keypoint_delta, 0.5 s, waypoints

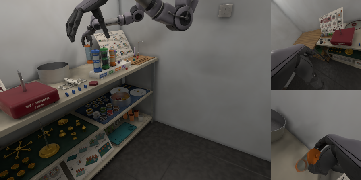R -404 236 1408, 0 100 1, -89 -1 46, 51, tips 15 14 124, 23 80 125, 5 81 125, -12 41 57, -27 38 53. L -155 68 587, 0 100 0, 94 0 34, 96, tips 15 12 123, 26 -105 124, 5 -106 125, -16 -106 122, -40 -102 103. Base. Camera 1252, -1 42 91, 100 3 0

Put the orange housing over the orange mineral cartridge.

R561455457488499506514500492t502523496i499487498m500489497r500501498l500501498 L500500500 B500500500
